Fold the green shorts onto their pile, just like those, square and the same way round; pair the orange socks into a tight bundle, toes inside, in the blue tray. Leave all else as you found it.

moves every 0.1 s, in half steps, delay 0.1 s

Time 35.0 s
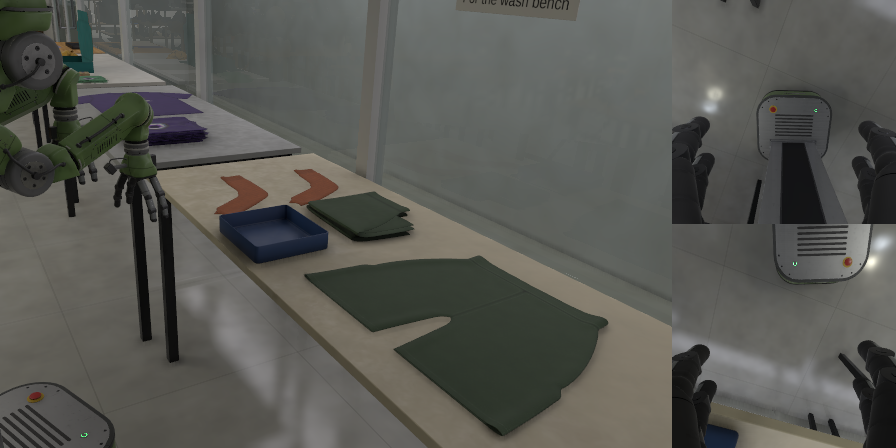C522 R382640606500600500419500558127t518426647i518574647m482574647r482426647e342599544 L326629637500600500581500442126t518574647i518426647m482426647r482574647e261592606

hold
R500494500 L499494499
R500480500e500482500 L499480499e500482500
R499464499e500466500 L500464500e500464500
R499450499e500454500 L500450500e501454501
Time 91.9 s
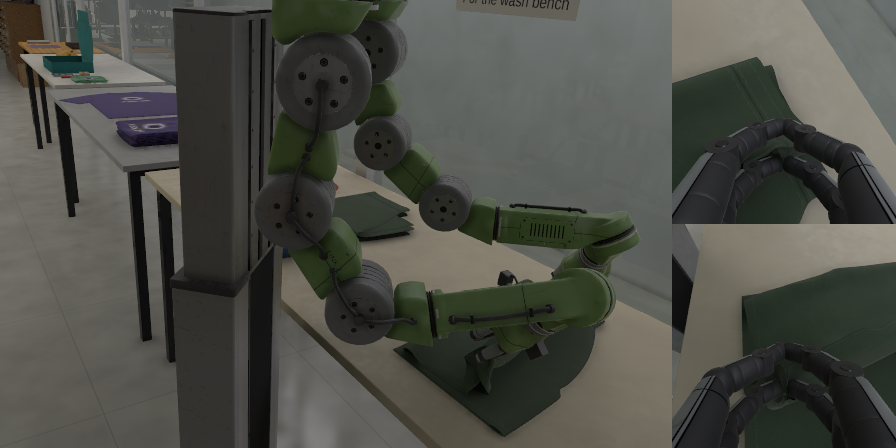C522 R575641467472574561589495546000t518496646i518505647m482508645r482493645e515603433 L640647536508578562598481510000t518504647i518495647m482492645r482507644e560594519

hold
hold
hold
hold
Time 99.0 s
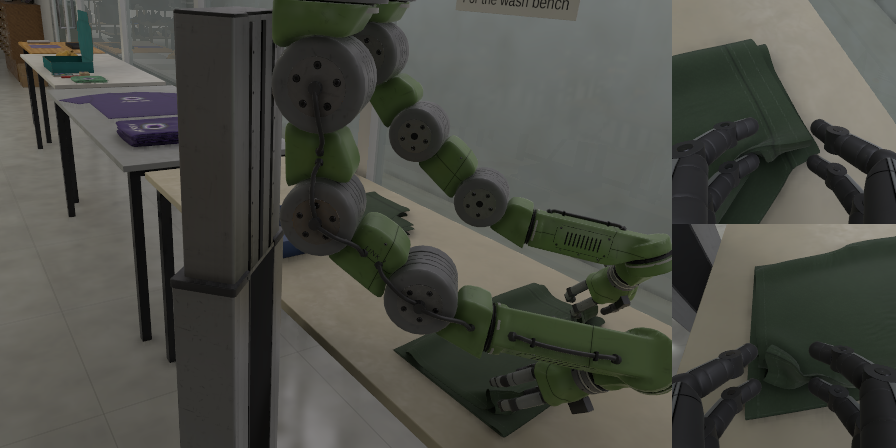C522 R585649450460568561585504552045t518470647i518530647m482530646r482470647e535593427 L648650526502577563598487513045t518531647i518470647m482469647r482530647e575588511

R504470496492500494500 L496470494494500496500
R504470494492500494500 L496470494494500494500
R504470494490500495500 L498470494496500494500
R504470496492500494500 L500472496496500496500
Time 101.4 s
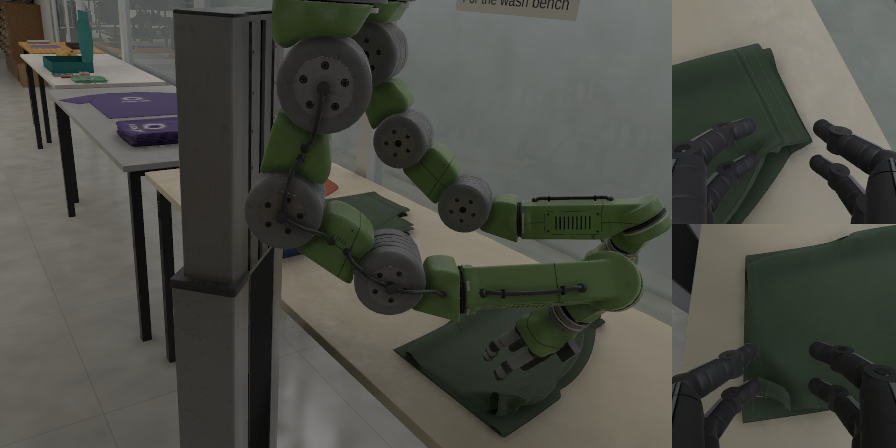C522 R583643459471585544585502553045t518469647i518530647m482530646r482470647e523591434 L645639523506584554598484515050t518533647i518467647m482467647r482533647e568592514

R489512521492498492500 L488492499494500500500t500502500i500497500m500498500r500502500
R489512517492498492500 L488492497i500498500
R491512513492498492500 L486494497496502500500t500502500i500497500m500498500r500503500
R493518510492500492500 L486492497494502500500i500498500m500498500r500502500
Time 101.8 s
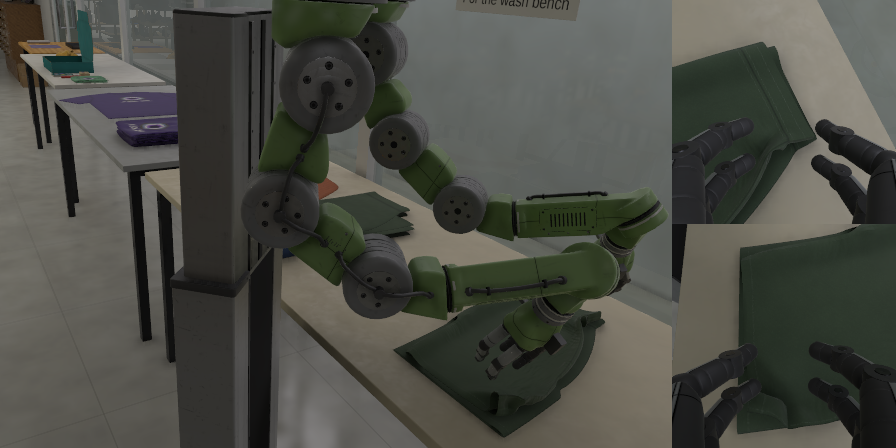C522 R581645463475589538584501554045t518469647i518530647m482530646r482470647e519594435 L643638523506586551598484515054t518535647i518465647m482465647r482534647e566593515

R493522510494500494500 L486492499494500500500t500502500i500498500m500497500r500503500
R492524508494500494500 L486492499494500500500
R492526506494500494500 L486492497494500500500t500503500i500497500m500497500r500503500
R492530506494500494500 L484492497494502500500t500502500i500498500m500498500
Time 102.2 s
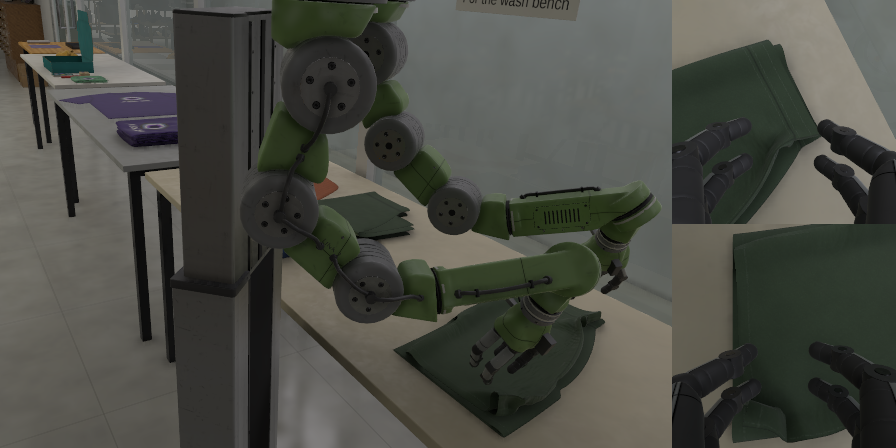C522 R580650465479592532584500555045t518470647i518530647m482530646r482470647e516596436 L640636522506588548598485514058t518537647i518463647m482463647r482537647e564594516

R494528506494500496500 L484490497t500503500i500497500m500498500r500502500
R496522504494500496500 L484490499494500500500m500498500
R498518502494500494500 L486490497494500500500t500502500i500497500m500497500r500502500
R500512496 L486492499494502500500t500502500r500502500
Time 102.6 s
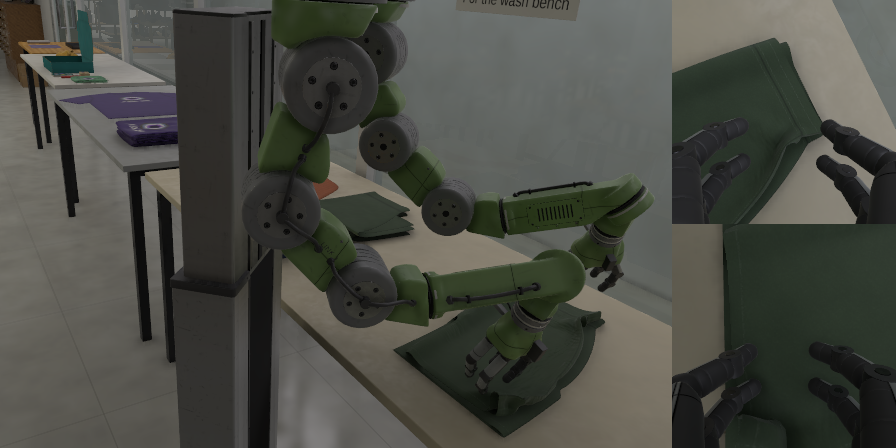C522 R579656466482594528583500555045t518469647i518530647m482530646r482470647e514598437 L637635521507590544598486514064t518540647i518460647m482461647r482539647e561595517

R501506490498500498500 L484492497494502500500t500502500i500497500m500497500r500503500
R507502482 L484492497494500500500t500502500
R511500477 L484490497494500500500t500502500i500498500m500498500r500503500
R511500475 L484492497494500500500t500502500i500498500m500498500
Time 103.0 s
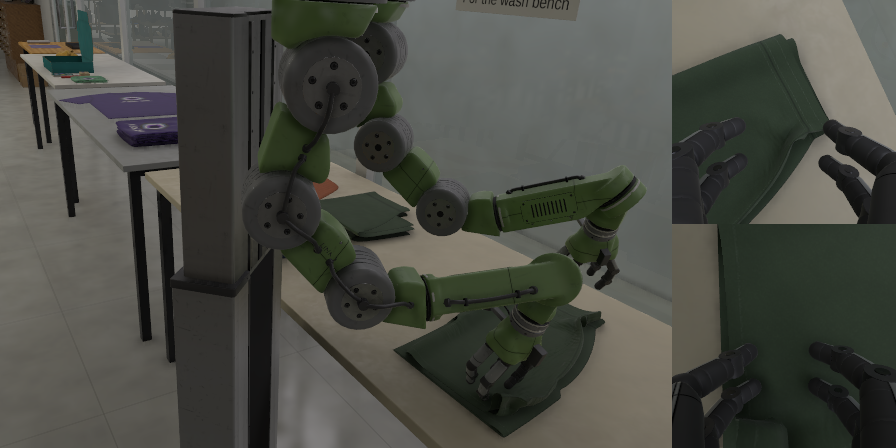C522 R580658464483595526584500555045t518469647i518530647m482530646r482470647e514599436 L634633521507591540598486514069t518542647i518458647m482458647r482542647e559596518

R509500477 L484492497494502500500t500503500i500497500m500498500r500503500
R509500477 L484492497494502500500m500498500
R509498477 L484490497494502500500t500502500i500498500m500497500r500503500
R509498475 L486492499494500500500t500502500i500498500
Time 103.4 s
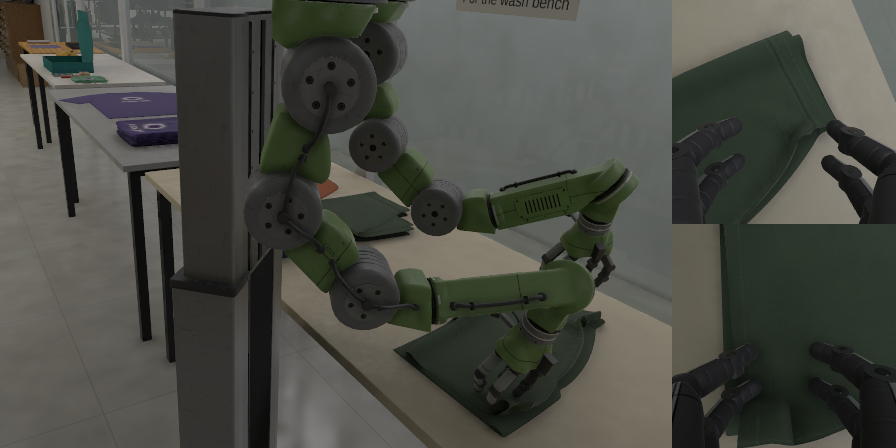C522 R582658459483595526584500555045t518469647i518530647m482530646r482470647e516599436 L631632520508593536598487513074t518545647i518455647m482456647r482545647e556596519

R509500475 L486492497494500500500t500502500i500497500m500497500r500503500
R509500475 L484492497494500500500t500502500
R509500475e508500498 L484490497494502500500t500502500i500497500m500498500r500502500e488490505
R511500475 L484492499494502500500t500502500m500498500r500502500
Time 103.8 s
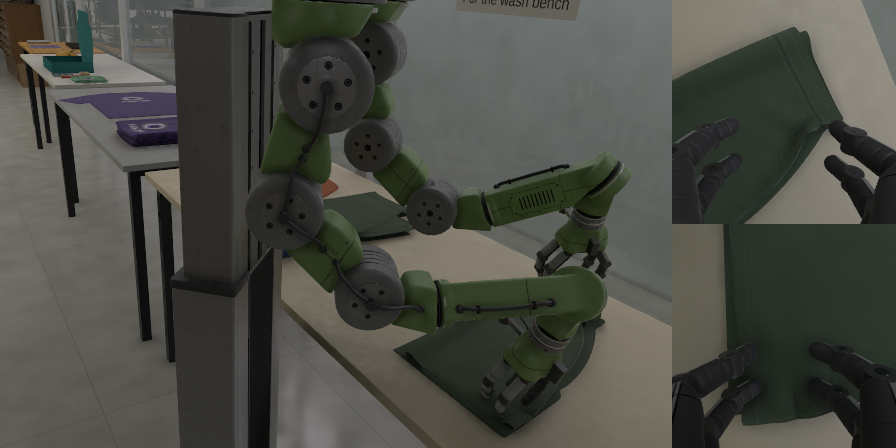C522 R584658454483595526584500555045t518469647i518530647m482530646r482470647e518598435 L629630519508595531598488513079t518547647i518453647m482453647r482547647e554597520

R511500475 L486492499494500500500t500502500i500498500m500497500r500502500
R509500477 L486494497494500500500t500502500i500498500r500502500
R507500480 L486492497494502500500t500502500i500498500m500498500r500502500
R507498480 L486492497494502500500t500502500i500498500m500498500r500502500
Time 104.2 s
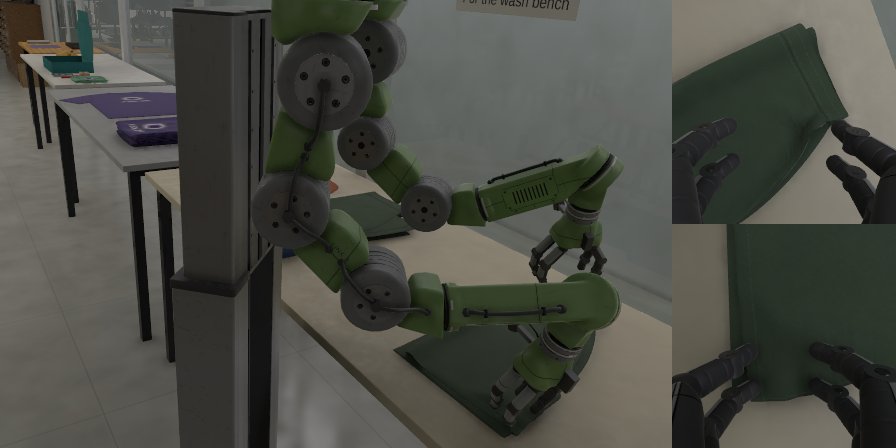C522 R587658449483595526583500555045t518469647i518530647m482530646r482470647e520598434 L626629519508596527598488513083t518550647i518450647m482450647r482549647e551596522

R507498482 L486492499t500502500i500498500m500498500r500502500
R507498484 L488492499496500500500m500498500r500502500
R505500486 L488494499494500500500t500502500i500498500m500498500r500502500
R505498488 L488494497494500500500
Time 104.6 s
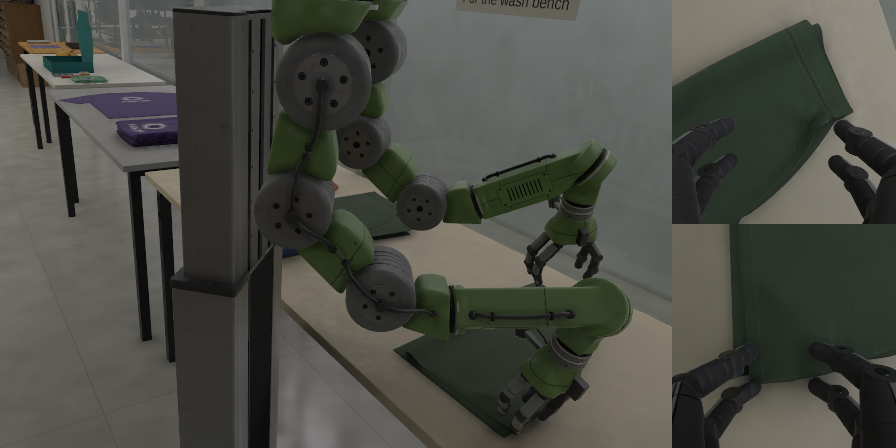C522 R589658445483595526584500555045t518469647i518530647m482530646r482470647e522597433 L623628518508597524599489513087t518552647i518448647m482448647r482551647e549595522

R505492490 L488494497496502500500t500502500i500498500m500498500r500502500
R506482492 L488494499496502500500
R504474492 L488494499t500502500i500498500m500498500r500502500
R502466492 L490494499496500500500t500501500
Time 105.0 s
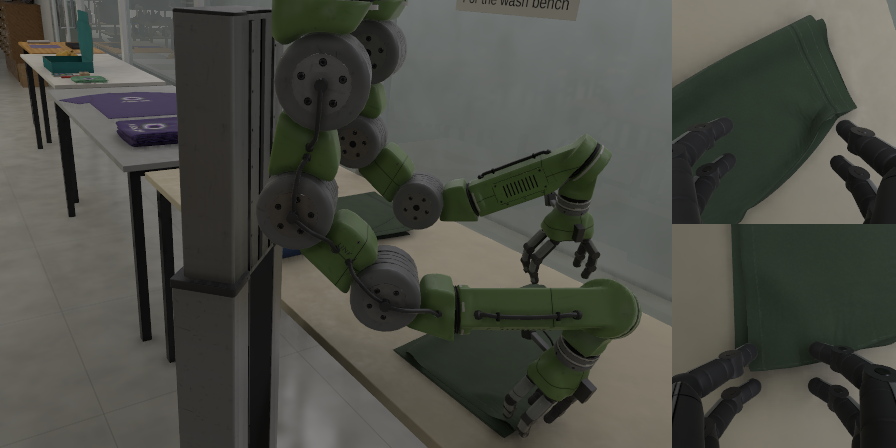C522 R590657442483595526584500555045t518469647i518530647m482530646r482470647e524596432 L621627517508598520599489512091t518554647i518447647m482446647r482553647e547595523

R502458492 L492494498t500501500i500498500r500502500
R504454494 L490496499496500500500m500499500
R502456496 L492496498
R500470498 L494496500
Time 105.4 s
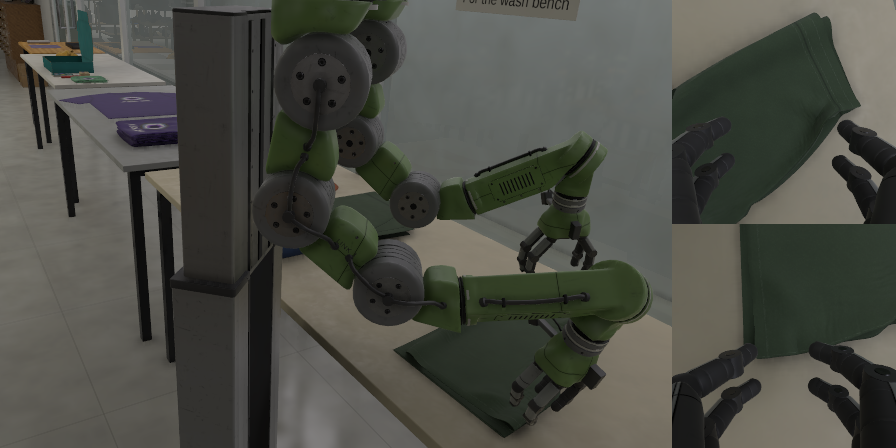C522 R591648441484595526584499555045t518469647i518530647m482530646r482470647e525593432 L620626517508598518599490512094t518555647i518445647m482445647r482555647e546595524

hold
hold
hold
R498494500500494500500i500501500m500501500r500499500 L498500496500502500500
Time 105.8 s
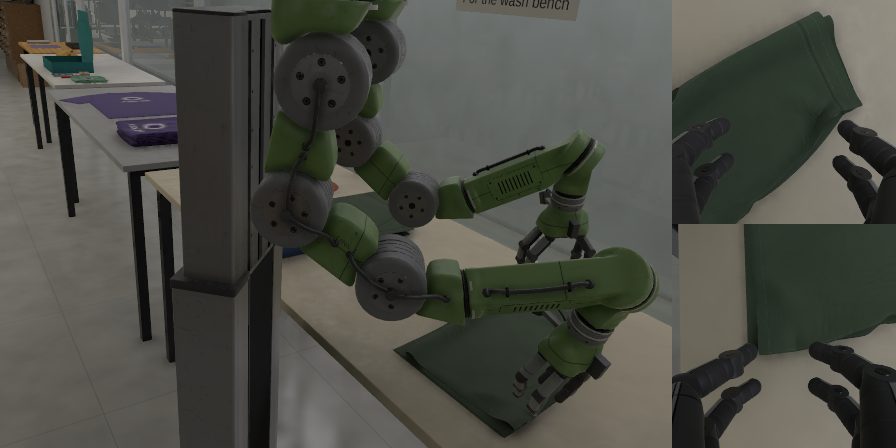C522 R591645440483595526584500555045t518469647i518530647m482530646r482470647e525592432 L619625517508598517599490512094t518555647i518445647m482445647r482555647e546595524

R498490498500488498500t500499500i500502500r500498500 L496500492
R498486496500484496500 L493498490498502500500
R498484496500482496500t500498500m500502500 L491498489498502500500
R498484496500482498500i500501500e504494500 L491498487498504500500e496490498
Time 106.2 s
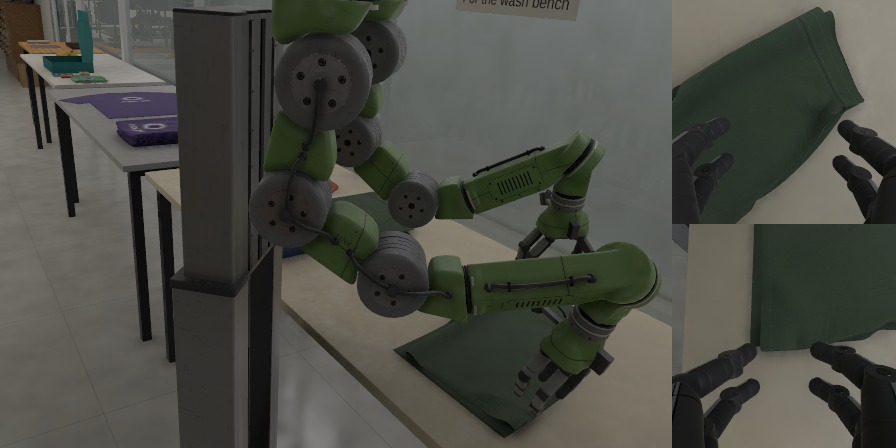C522 R591643440483595524578498562047t518469647i518532647m482531646r482468647e525591432 L619626515508598516599490511094t518555647i518445647m482445647r482555647e545595524

R498484496500480498500t500498500i500502500m500502500r500498500 L493500486498504502500
R498482494502478496500 L493500486
R498482494502476496500t500498500i500502500m500502500r500498500 L493500486498504500500
R498480494500476496500 L491500487498504500500
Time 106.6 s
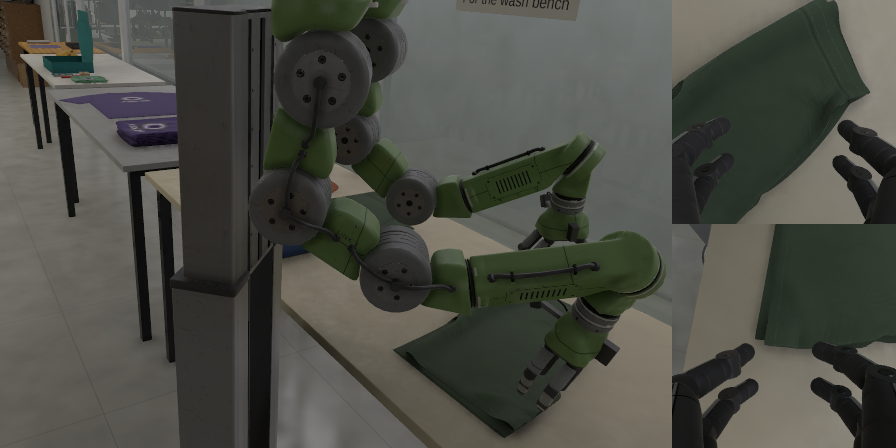C522 R591639439482596522568496573051t518467646i518533647m482533646r482467647e526588432 L617626512507599515599491509094t518555647i518445647m482445647r482555647e545593523

R498480494500476496500t500498500i500502500m500502500r500498500 L491500485498504502500
R498480494502474496500 L491500483498504502500
R498482494502474496500t500498500i500502500m500502500r500497500 L491500483498504500500
R498484494500472496500i500502500m500502500 L491500483498504500500
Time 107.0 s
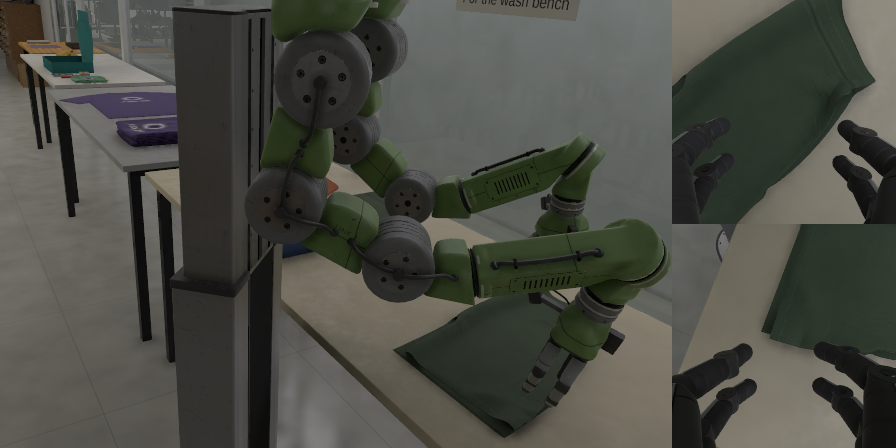C522 R591635437481596519553494585054t518465646i518535647m482535646r482465647e527585432 L616626509507599514600492506094t518555647i518445647m482445647r482555647e544593523

R498486494500472496500t500498500i500503500m500503500r500497500 L489498483498504502500
R498486494502472494500 L489498483498504502500
R498488492502470494500t500497500i500503500m500503500r500498500 L491500483498504500500
R498492492500470496500t500498500 L491500481498504500500
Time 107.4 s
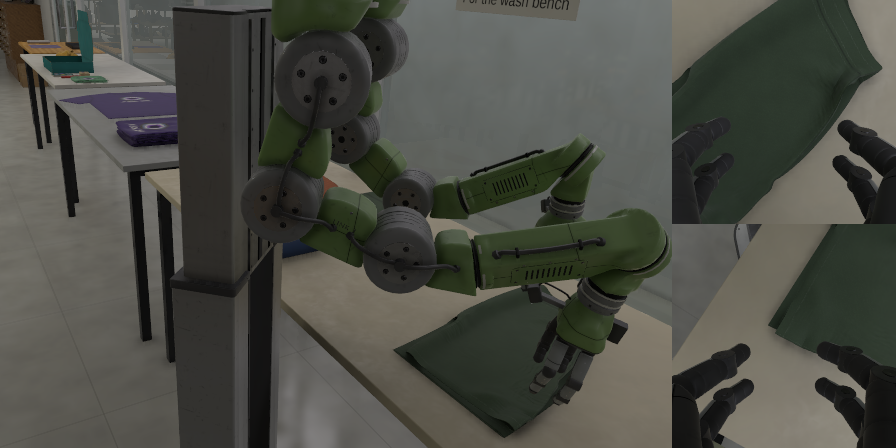C522 R591633436481597516534491594059t518463646i518537647m482537646r482463647e527581432 L614626505506599512600493503094t518555647i518445647m482445647r482555647e543593522

R498494492500470496500t500497500i500503500m500503500r500497500 L491500479498504502500
R498494492500468494500i500502500 L491500481496504502500
R498492492502468494500t500498500i500502500m500503500r500497500 L491498481496504500500
R498494494502468494500i500502500 L489498481498506500500
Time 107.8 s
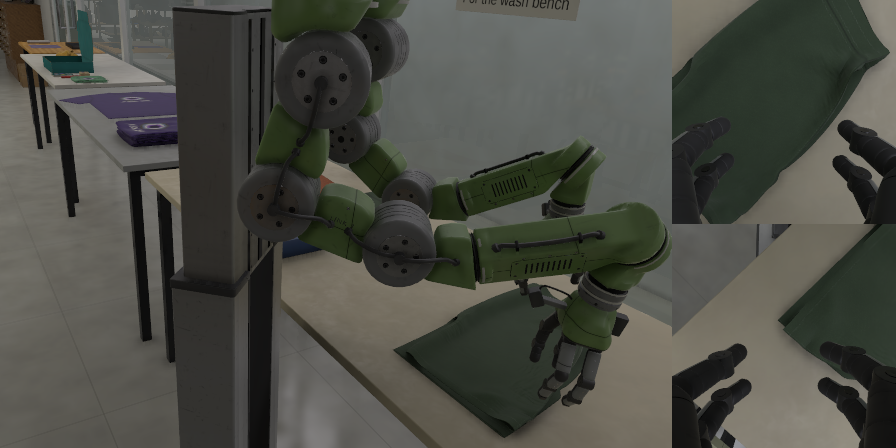C522 R591631434481598511511491599064t518460646i518540646m482540646r482460647e526579432 L613626501505599510600494500094t518555647i518445647m482445647r482555647e543593521

R498494492500468494500t500498500i500503500m500503500r500497500 L489500479498506502500
R498494492500468494500t500498500 L489500479498504502500
R498494492502468494500t500497500i500502500m500502500r500498500 L489500481498504502500
R498494492502466496500i500502500m500502500r500498500 L489500481498506502500
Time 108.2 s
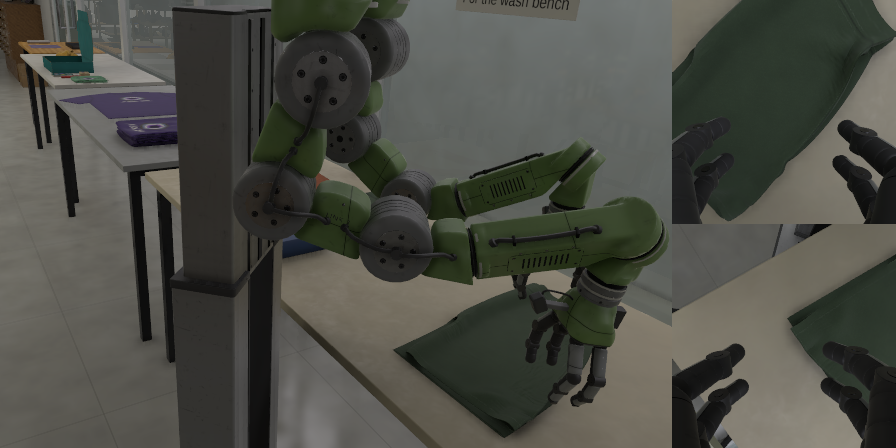C522 R591630432483598508487490599069t518458646i518542646m482543646r482457647e525577432 L611627496505599509600495497094t518555647i518445647m482445647r482555647e542593520

R498494492500466496500t500497500i500503500m500502500r500498500 L489500481496506500500
R498494492500468494500m500502500r500498500 L491500479496504500500
R498496492502468494500t500498500i500503500m500502500r500497500 L489500479498504502500
R498496492502468494500t500498500m500502500 L489500479498504502500
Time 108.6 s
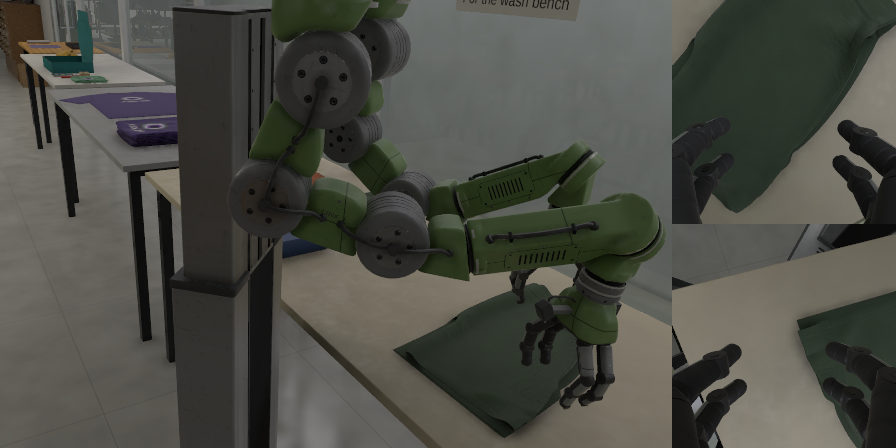C522 R591630430485599505466490594074t518455646i518545647m482544646r482456647e524576433 L609627492504600507600496493094t518555647i518445647m482445647r482555647e542593520

R498496492500468494500t500498500i500502500m500503500r500497500 L489500481498504502500
R496494494500468494500t500498500i500502500 L491500481498504500500
R498494494502470494500t500498500i500502500m500503500r500498500 L491500481496506500500
R498496492502470496500t500498500i500502500r500498500e494506500 L491500481
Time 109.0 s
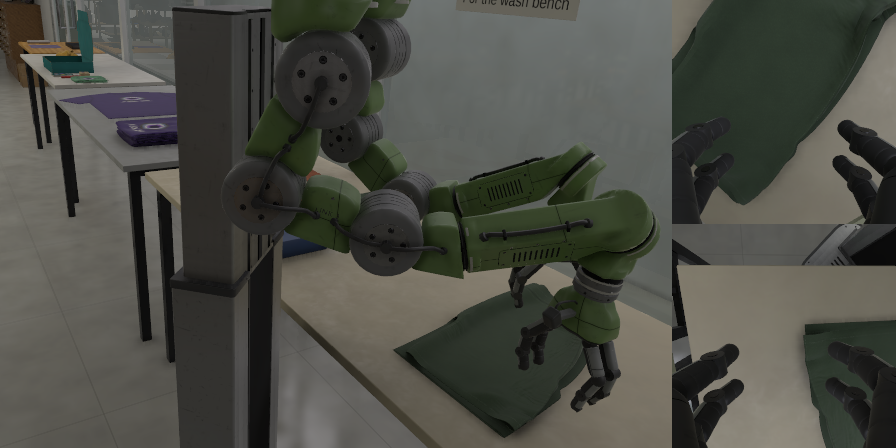C522 R591629429488599502442491581079t518453646i518547647m482547646r482453647e522575433 L607627487503600506599497490094t518555647i518445647m482445647r482555647e542593518

R498498492500470496500t500498500i500502500m500502500r500498500e494510500 L491500483498504502500
R498498492500470494500t500498500i500502500m500502500r500498500e492508500 L491500483498504502500
R498496494500472494500t500498500i500503500m500502500r500498500e492506500 L491498483498504502500
R496496494502472496500t500498500m500502500r500498500 L489500483498504502500
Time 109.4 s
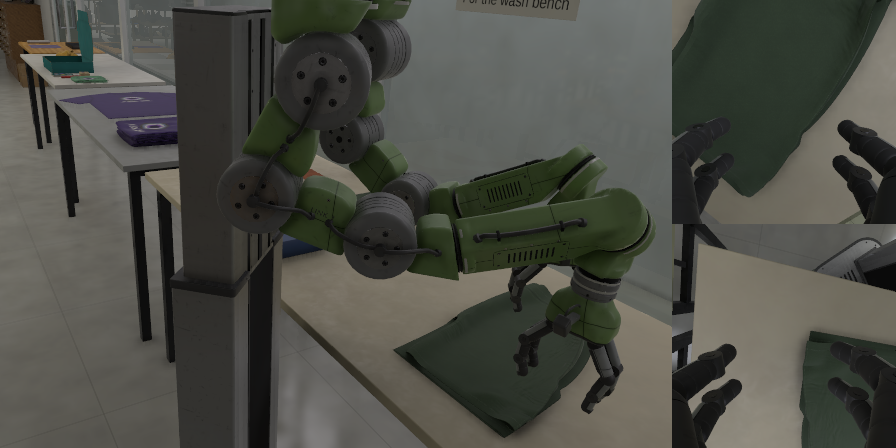C522 R591628427492600500426494567083t518450646i518549647m482549646r482451647e520577433 L605627483502600504599498487094t518555647i518445647m482445647r482555647e542593517

R496498494502472496500t500498500i500502500m500502500r500498500 L489500483498504500500
R498498494500474496500t500498500i500502500m500502500r500498500e494508498 L491500485498504500500
R498498494500476496500i500502500m500502500r500498500 L491500485498504500500
R498498494500476496500t500498500i500502500m500502500r500498500 L493500486496504502500
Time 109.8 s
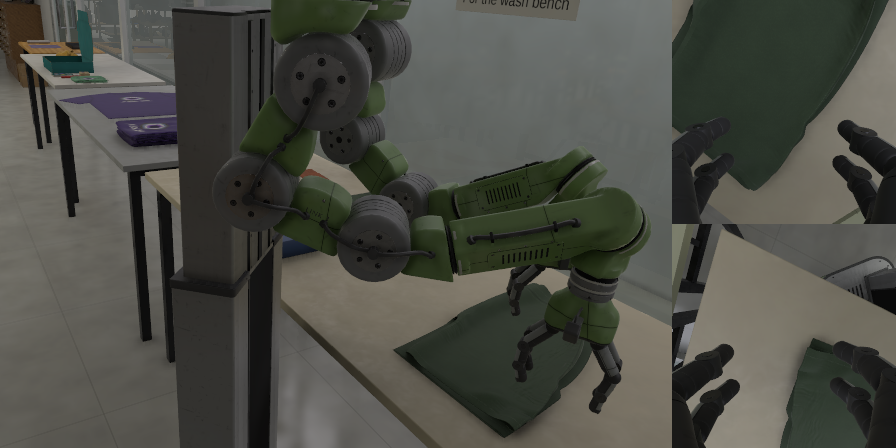C522 R591628425495600500414495551088t518448646i518552647m482551646r482449647e518578432 L604628479502600503599499484094t518555647i518445647m482445647r482555647e542593516

R498498494500476496500i500502500m500502500r500498499 L493500486
R498498496502478496500m500502500 L493500486498504500500
R498498496502480496500t500498500i500502500m500502500r500498500 L491498487
R498498494500482496500r500498500 L493498488498502500500
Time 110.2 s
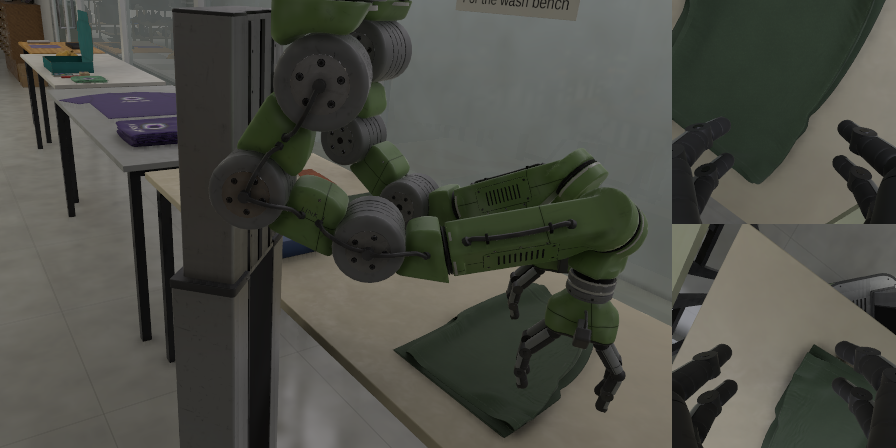C522 R591628424497600500406498535092t518446647i518554647m482554646r482447646e517578432 L602628476501600501598499481094t518555647i518445647m482445647r482555647e542593516

R498498496500482496500i500502500m500502500r500498500 L493500490498502502500
R498500496500484498500e496508500 L493500490
R498500498500486498500 L494500492500502500500
L496498496500502500500
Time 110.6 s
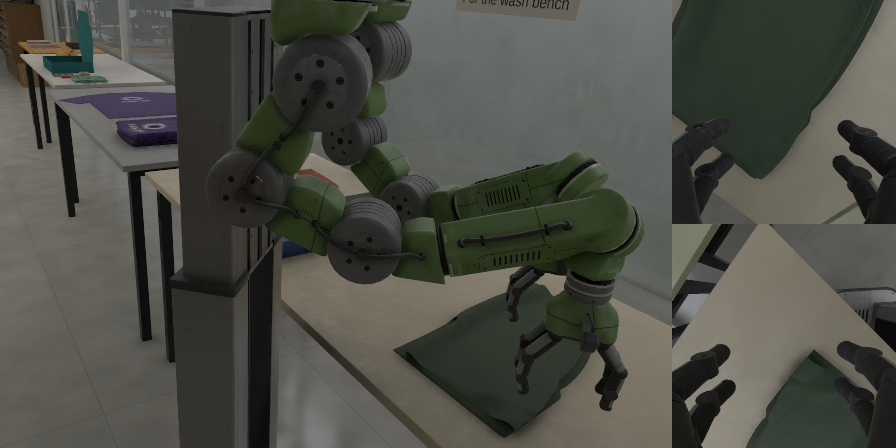C522 R591628423500600500403500523095t518445647i518555647m482555647r482445646e515579432 L601628474500600500598500480094t518555647i518445647m482445647r482555647e542593515

R498498500
hold
hold
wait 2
B500499503
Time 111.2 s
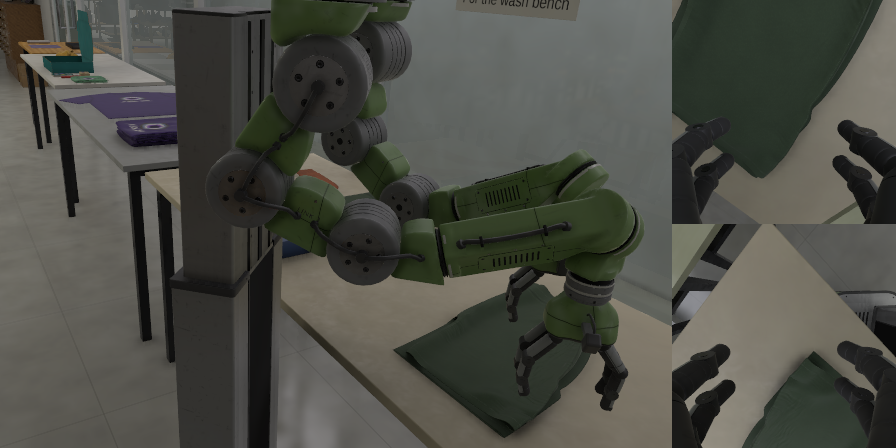C522 R591628423500600500402500521095t518445647i518555647m482555647r482445646e515579432 L601628473500600500598500479094t518555647i518445647m482445647r482555647e542593515

L498500500 B500497510
B500493522
B500489534
B500485545
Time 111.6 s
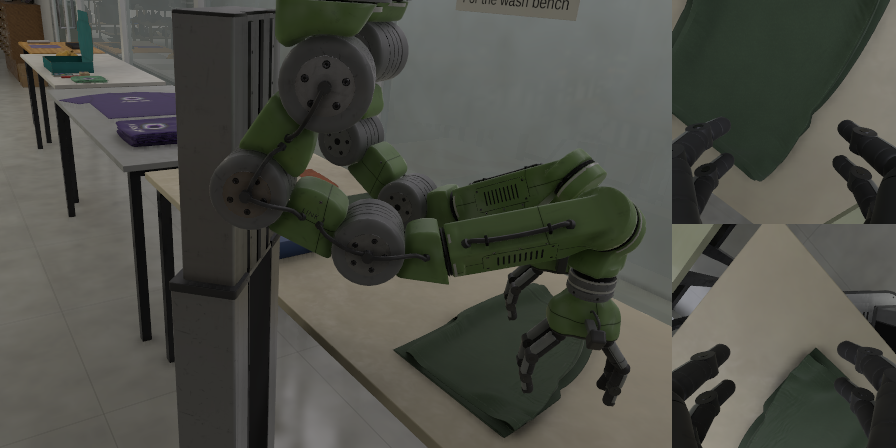C522 R593628426500600499401500517095t518445647i518555647m482555647r482445646e516579432 L601628477500600500599500484094t518555647i518445647m482445647r482555647e541593515

L498498498 B500482555
B501479563
B501478570
B501476575
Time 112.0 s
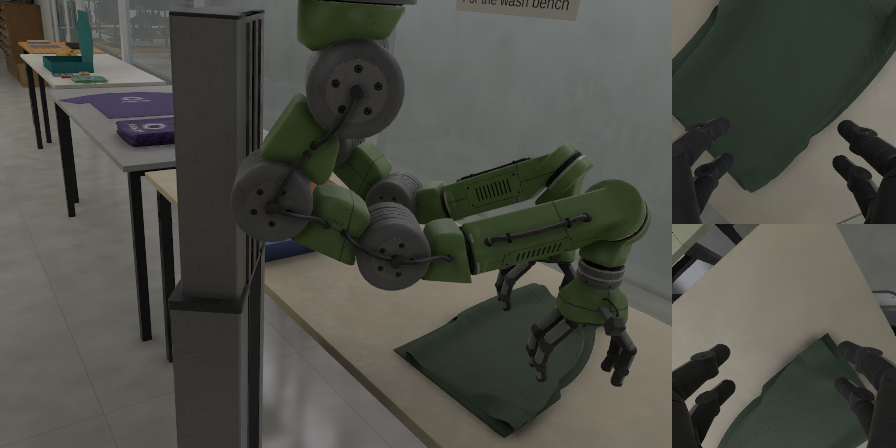C522 R600628436500600500400500500095t518445647i518555647m482555647r482445646e523579429 L600628487500600500600500500094t518555647i518445647m482445647r482555647e535593515

B501475579
B501474580
B501474581
B501475578
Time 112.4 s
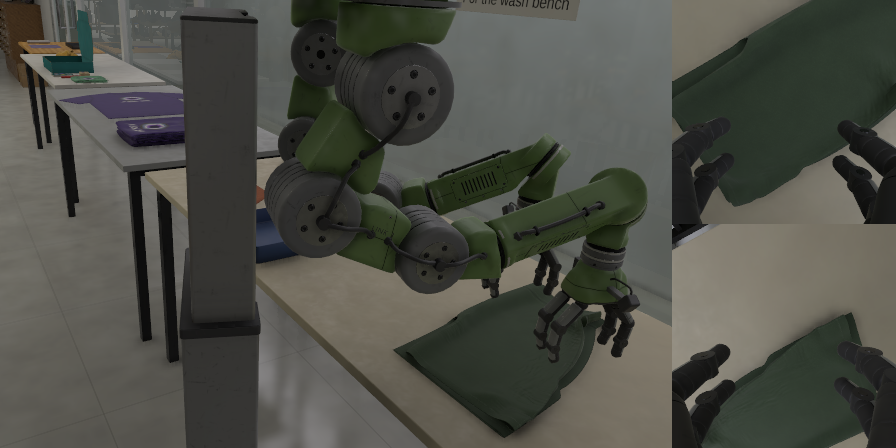C522 R608628452500600500403500477095t518445647i518555647m482555647r482445646e534579428 L596628502500600500597500523094t518555647i518445647m482445647r482555647e526593514

B501476575
R497498501 B501478570
B501480562
B501483553
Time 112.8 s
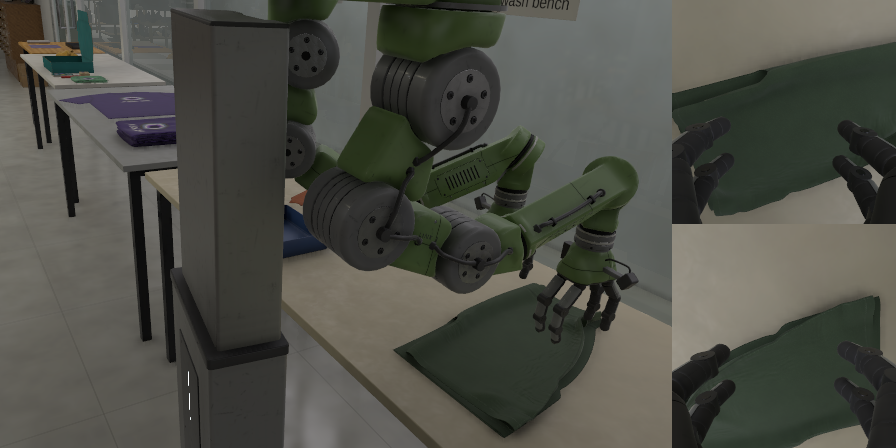C522 R611628468500600500410500457095t518445647i518555647m482555647r482445646e545579429 L589628515500600500590500544094t518555647i518445647m482445647r482555647e518593512

B500486543
B500490533
B500494521
B500497510
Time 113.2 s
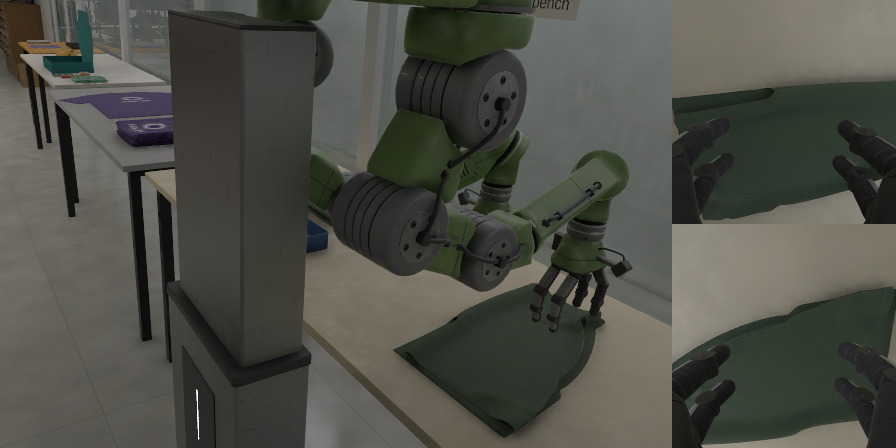C522 R612628477500600500415500447095t518445647i518555647m482555647r482445646e551579431 L584628521500600500584500554094t518555647i518445647m482445647r482555647e513593509

hold
hold
R497510500 L499510499
R496524502 L498524496e496510499
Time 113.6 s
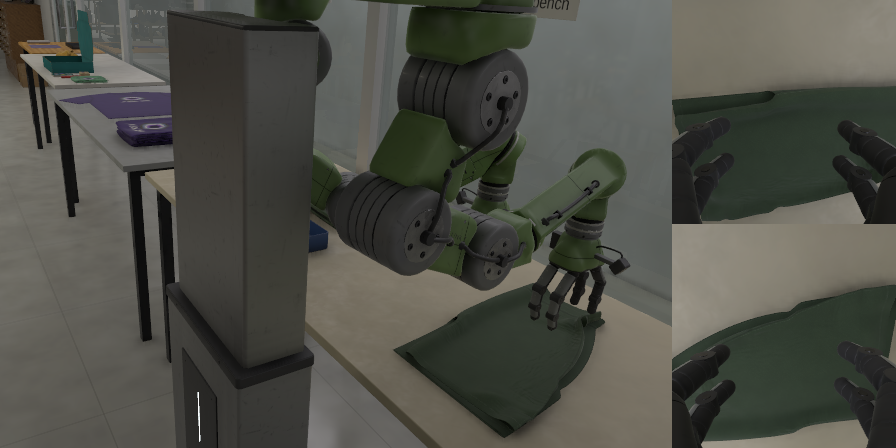C522 R611628478500600500416500446095t518445647i518555647m482555647r482445646e551579431 L583628521500600500584500555094t518555647i518445647m482445647r482555647e513593509

R496534502 L500534494e493510496
R496536502 L501536493
R495538503 L501538493
R495540503 L501540493
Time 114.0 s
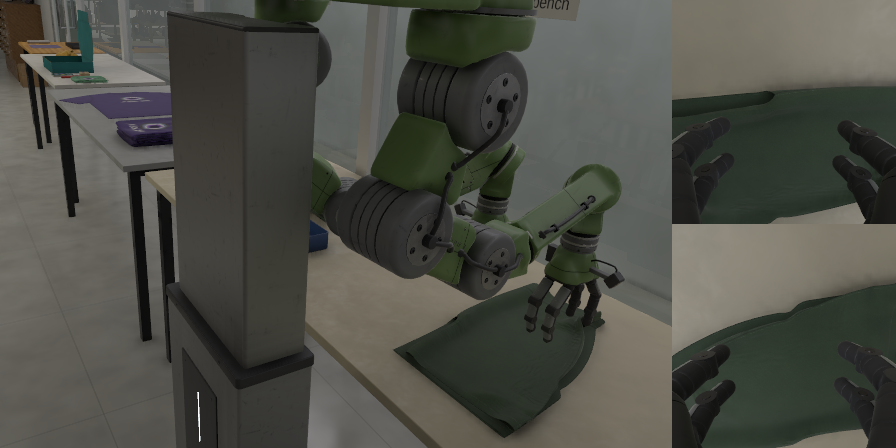C522 R611635479500600500416500446095t518445647i518555647m482555647r482445646e551582431 L584635520499600500584500555094t518555647i518445647m482445647r482555647e512596509

R495542503 L500542494
R495542503 L500542494
R494542500 L501540493
R496540502 L499540492
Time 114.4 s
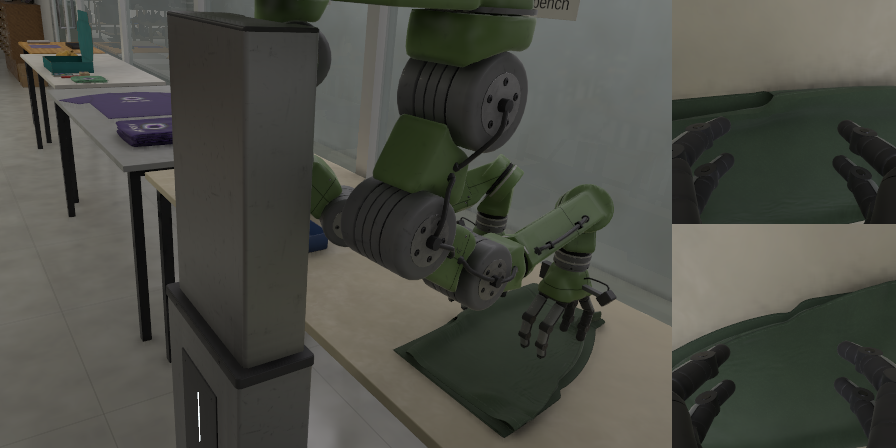C522 R610645480500600500416500446095t518445647i518555647m482555647r482445646e550586431 L584645519499600500584500555094t518555647i518445647m482445647r482555647e511600508

R496536502500498500500 L500536494
R496532502 L500534497
R496530502 L499530499499500499500
R497526500 L497526497
